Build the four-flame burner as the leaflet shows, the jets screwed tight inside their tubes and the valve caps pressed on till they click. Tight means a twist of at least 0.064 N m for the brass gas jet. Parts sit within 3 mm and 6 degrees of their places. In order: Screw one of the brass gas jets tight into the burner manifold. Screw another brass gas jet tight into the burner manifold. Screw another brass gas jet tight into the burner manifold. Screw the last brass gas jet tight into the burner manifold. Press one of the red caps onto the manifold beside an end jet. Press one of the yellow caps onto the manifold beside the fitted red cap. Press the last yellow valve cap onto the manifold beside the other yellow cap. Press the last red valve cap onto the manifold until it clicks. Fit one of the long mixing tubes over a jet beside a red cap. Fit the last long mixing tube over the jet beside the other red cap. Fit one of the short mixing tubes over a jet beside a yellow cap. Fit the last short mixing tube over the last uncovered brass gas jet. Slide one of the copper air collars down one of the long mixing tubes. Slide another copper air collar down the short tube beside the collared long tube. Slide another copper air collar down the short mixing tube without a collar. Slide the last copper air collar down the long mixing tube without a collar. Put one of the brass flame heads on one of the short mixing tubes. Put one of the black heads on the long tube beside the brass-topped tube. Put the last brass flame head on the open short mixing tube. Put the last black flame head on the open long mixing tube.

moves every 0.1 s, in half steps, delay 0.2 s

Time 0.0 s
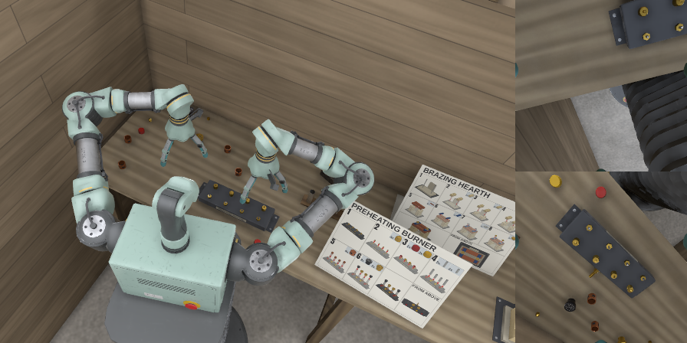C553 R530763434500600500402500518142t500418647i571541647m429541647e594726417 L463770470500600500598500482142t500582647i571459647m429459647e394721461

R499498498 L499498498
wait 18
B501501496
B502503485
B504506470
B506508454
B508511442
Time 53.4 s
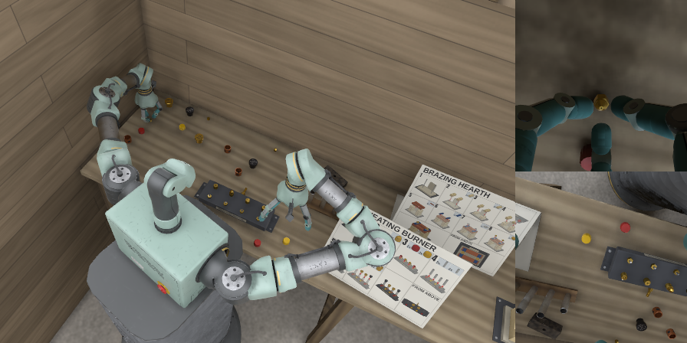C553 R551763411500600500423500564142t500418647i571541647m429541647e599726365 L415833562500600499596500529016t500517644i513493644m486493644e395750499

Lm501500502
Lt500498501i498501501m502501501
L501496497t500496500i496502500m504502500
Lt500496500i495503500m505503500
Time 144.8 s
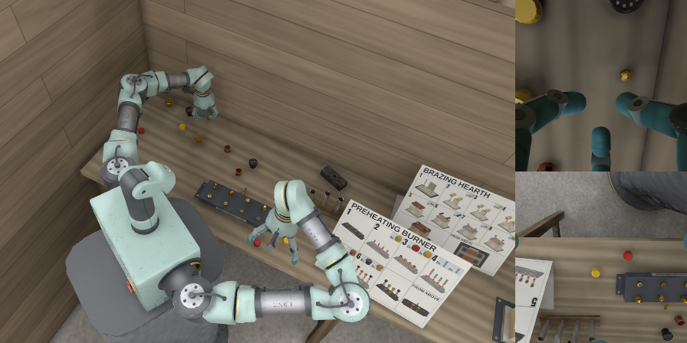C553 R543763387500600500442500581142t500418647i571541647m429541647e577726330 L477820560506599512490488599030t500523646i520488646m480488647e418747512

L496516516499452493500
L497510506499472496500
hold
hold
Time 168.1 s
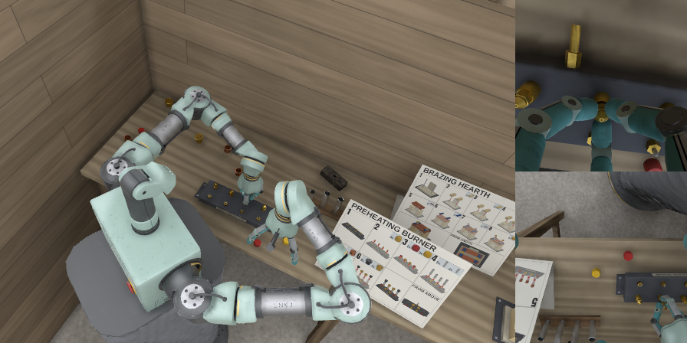C553 R543763386500600500442500581142t500418647i571541647m429541647e577726330 L525823458499600499599501515008t500513646i510494646m489494646e472743500

L499496499501654499500
L499496499500654500500
L499496499500654500500
L499498499500652500500
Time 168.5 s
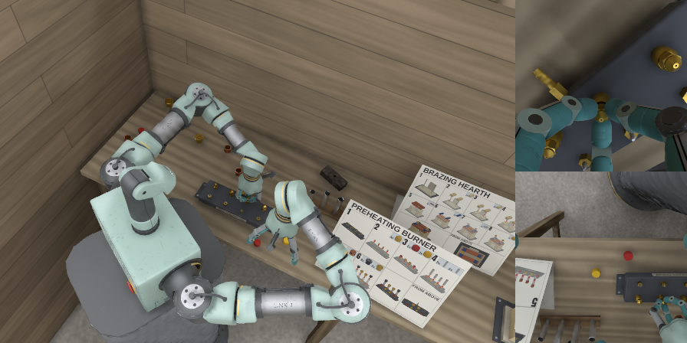C553 R543763386500600500442500581142t500418647i571541647m429541647e577726330 L525823458500600500574500433008t500512646i510494646m489494646e474737498

L499498499500652500500
L497498497500652500500
L496496499500654500500i491507495m512505494
L497496500500654500500
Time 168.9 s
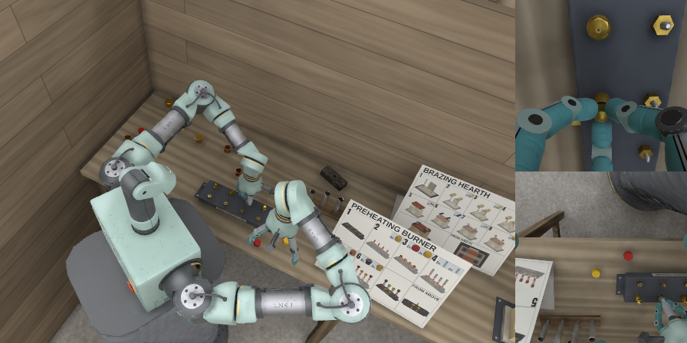C553 R543763386500600500442500581142t500418647i571541647m429541647e577726330 L525823458500600500495500400008t500512646i510494646m489494646e475733497

L497498500500654500500
L499498499500654500500
L499498499500652500500
L499498499500652500500
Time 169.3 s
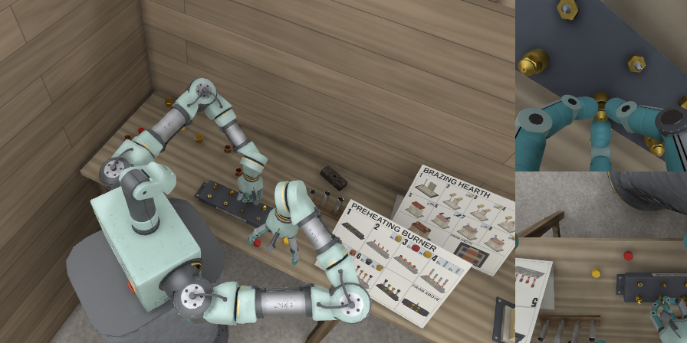C553 R543763386500600500442500581142t500418647i571541647m429541647e577726330 L525823458500600500419500441008t500513646i511495646m490494646e476728495

L497498500500626500500t500496498i495503497m506503497
L497496500500578500500t500499500i500500501m501500500
L497498500500532500500t500501500i501499500m499499500
L496498499500504500500t500503500i502499500m498499500
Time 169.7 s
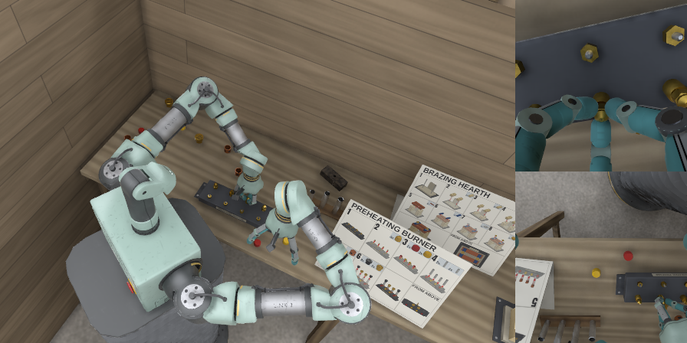C553 R543763386500600500442500581142t500418647i571541647m429541647e577726330 L525823458500600500401500512008t500513646i511495646m490494646e477725493

L496498499500472500500t500504499i503499499m497498499
L497498500500424500500
L499498499500382500500t500501500i502499500m498499500e500512503
L499498499500358500500i502498500m498499500
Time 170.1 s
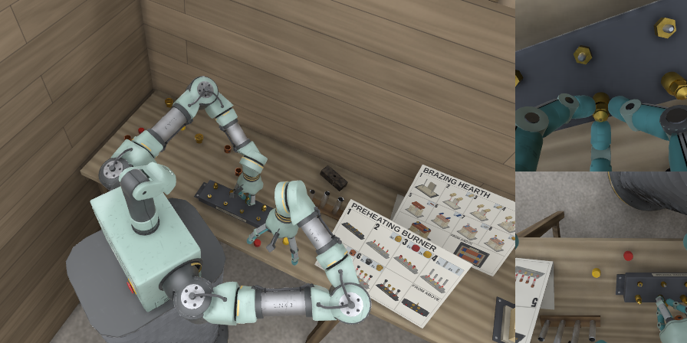C553 R543763386500600500442500581142t500418647i571541647m429541647e577726330 L525823458500600500402500518015t500517646i514493646m487492646e477725493

L499498499500350500500t500500501
L497498500500348500500t500501501
L497498500500348500500
L497498500500350500500
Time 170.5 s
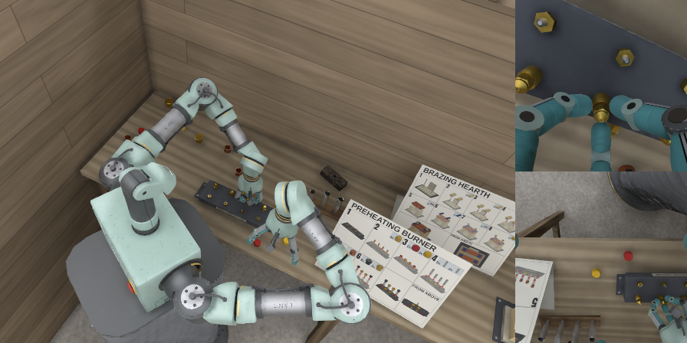C553 R543763386500600500442500581142t500418647i571541647m429541647e577726330 L525823458500600500418500443019t500517646i516491646m485491646e477727494

L497496500500350500500
L497498500500350500500
L497498500500348500500
L499498499500348500500
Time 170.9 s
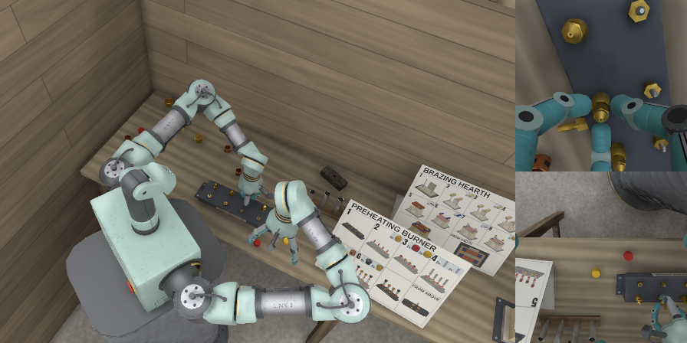C553 R543763386500600500442500581142t500418647i571541647m429541647e577726330 L525823458500600500491500400020t500518647i516491646m485491646e476731496

L497498500500348500500
L499496499500350500500
L496498499500350500500
L497498497500350500500
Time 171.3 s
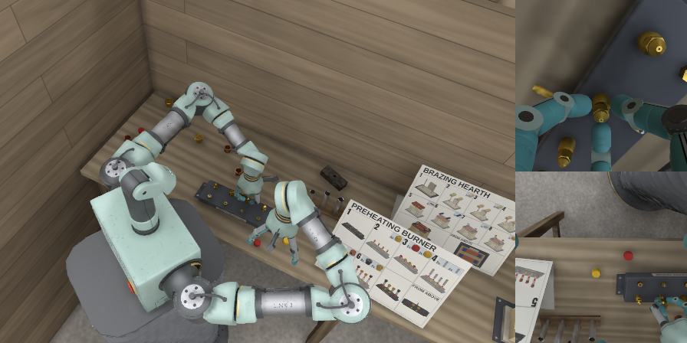C553 R543763386500600500442500581142t500418647i571541647m429541647e577726330 L525823458500600500571500430020t500518647i516491646m485491646e474736498

L497498500500348500500
L499498499500348500500
L497498500501348501500
L497498500501350501500
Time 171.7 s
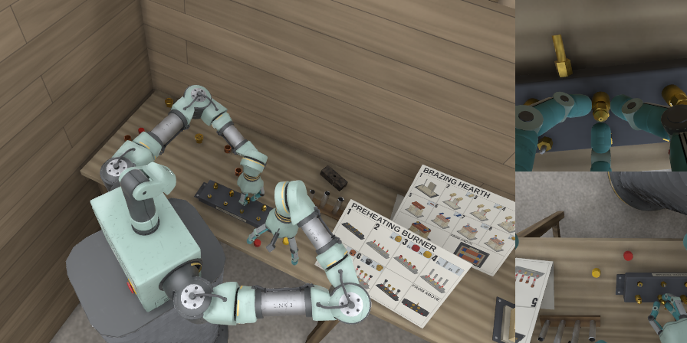C553 R543763386500600500442500581142t500418647i571541647m429541647e577726330 L525823458500600499600500509020t500518647i516491646m485491646e472741499

L497498500500350500500
L499498499500350500500e496532501
L497498497500348500500
L499498499500348500500
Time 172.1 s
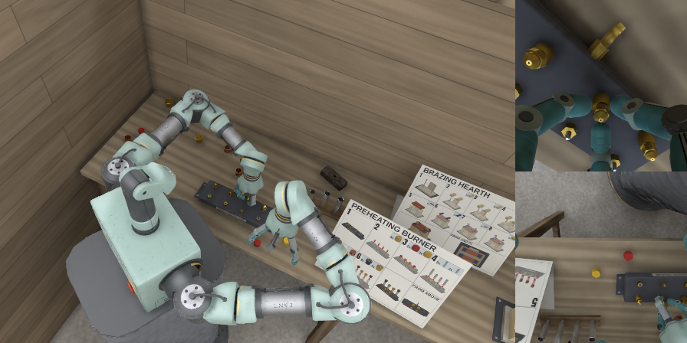C553 R543763386500600500442500581142t500418647i571541647m429541647e577726330 L525823458500600500566500575020t500518647i516491646m485491646e471747500

L499498499500374500500t500495500i496502500m503502500
L497498500500420500500
L497498500500462500500t500495500i496502500m503502500
L497498500500486500500t500495500i496502500m504502500
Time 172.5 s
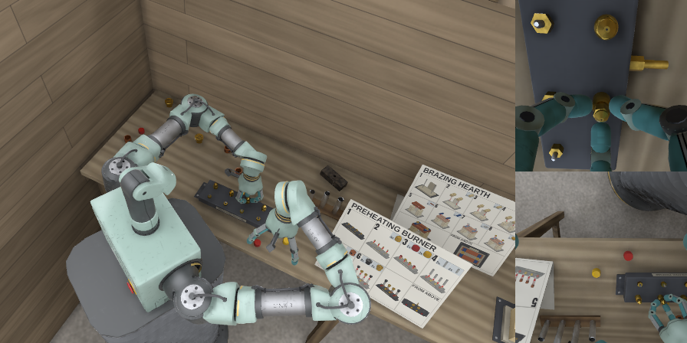C553 R543763386500600500442500581142t500418647i571541647m429541647e577726330 L525823458500600500480501598016t500515647i514492646m486492646e470753501

L499496499500494500500t500499500i496502500
L499496499500496500500t500499500i499501500m501500500
L499498499500496500500t500495497i495503497m504503497
Lt500491496i491505495m508505495
